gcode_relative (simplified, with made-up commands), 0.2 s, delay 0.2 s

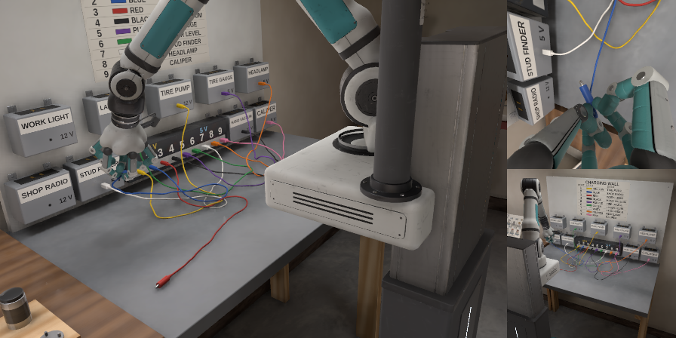R 584 238 156, 36 -1 -93, -63 73 -26, 14, tips 0 28 100, 25 -8 108, 9 2 141, -8 -1 138, -25 -8 109. Base. Camera -283 769 526, 60 -71 -36, -78 -63 -5

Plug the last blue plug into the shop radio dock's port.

G91 G1 X1.8 Y17.1 Z-1.1 A-2.9 B-0.7 C7.6 S0.4
